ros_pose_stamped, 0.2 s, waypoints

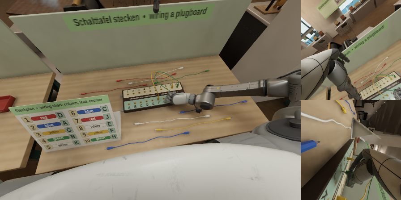R 505 -215 868, 83 20 -52, -18 98 10, 0, tips 18 39 122, 19 62 123, 7 48 68, -11 47 60. L 553 -106 1360, 0 0 -100, -100 0 0, 73, tips 9 10 133, 16 -112 134, 6 -47 80, -11 -44 71. Base. Head -10 59. Camera 122 -15 1497, 50 -9 -86, -18 -98 0
right_pose: {position: {x: 0.5046, y: -0.2147, z: 0.8677}, orientation: {x: -0.054, y: 0.869, z: 0.086, w: 0.484}}
right_gripper: {position: 0.0000}
right_thumb: {thumb_x: 0.0178, thumb_y: 0.0393, thumb_z: 0.1222}
right_index: {index_x: 0.0189, index_y: 0.0618, index_z: 0.1235}
right_middle: {middle_x: 0.0071, middle_y: 0.0482, middle_z: 0.0677}
right_ring: {ring_x: -0.0110, ring_y: 0.0466, ring_z: 0.0596}
left_pose: {position: {x: 0.5530, y: -0.1059, z: 1.3604}, orientation: {x: 0.707, y: -0.707, z: -0.002, w: 0.000}}
left_gripper: {position: 0.0735}
left_thumb: {thumb_x: 0.0087, thumb_y: 0.0101, thumb_z: 0.1330}
left_index: {index_x: 0.0164, index_y: -0.1122, index_z: 0.1340}
left_middle: {middle_x: 0.0065, middle_y: -0.0469, middle_z: 0.0803}
left_ring: {ring_x: -0.0105, ring_y: -0.0436, ring_z: 0.0713}
base: {forward: 0.0000, left: 0.0000, turn_left: 0.000}
head: {pan: -0.181, tilt: 1.030}

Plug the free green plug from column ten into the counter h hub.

right_pose: {position: {x: 0.5041, y: -0.2150, z: 0.8681}, orientation: {x: -0.043, y: 0.856, z: 0.109, w: 0.504}}
right_thumb: {thumb_x: 0.0158, thumb_y: 0.0453, thumb_z: 0.1201}
right_index: {index_x: 0.0199, index_y: 0.0558, index_z: 0.1215}
right_ring: {ring_x: -0.0110, ring_y: 0.0462, ring_z: 0.0605}
left_pose: {position: {x: 0.5530, y: -0.1065, z: 1.3614}, orientation: {x: 0.707, y: -0.707, z: -0.001, w: 0.000}}
left_gripper: {position: 0.0738}
left_thumb: {thumb_x: 0.0088, thumb_y: 0.0099, thumb_z: 0.1331}
left_index: {index_x: 0.0163, index_y: -0.1125, index_z: 0.1348}
left_middle: {middle_x: 0.0067, middle_y: -0.0469, middle_z: 0.0816}
left_ring: {ring_x: -0.0104, ring_y: -0.0431, ring_z: 0.0718}
